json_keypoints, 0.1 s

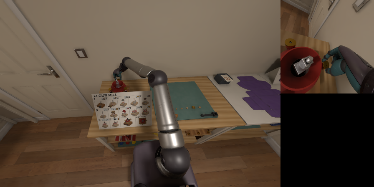R 722 304 160, 0 -1 -100, 49 87 0, 4, tips 2 33 124, 28 58 126, 7 45 70, -10 42 62, -21 41 56. Base. Camera 21 149 759, 65 -5 -76, -8 -100 0
{"arm": {"points": [721.5, 304.7, 280.4, 716.2, 293.7, 160.4, 727.9, 314.5, 160.4], "thumb": [1.7, 32.6, 124.5], "index": [28.2, 58.1, 125.9], "middle": [6.7, 44.8, 69.6], "ring": [-10.0, 42.2, 62.2], "little": [-21.4, 40.7, 56.0]}, "base": [0.0, 0.0, 0.000]}

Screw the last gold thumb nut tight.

{"arm": {"points": [721.6, 304.9, 279.7, 717.1, 295.5, 159.7, 726.9, 312.9, 159.7], "thumb": [13.7, 40.6, 122.4], "index": [21.6, 50.2, 121.9], "middle": [6.7, 44.8, 68.8], "ring": [-10.1, 42.1, 62.0], "little": [-21.1, 40.7, 55.9]}, "base": [0.1, 0.0, 0.000]}
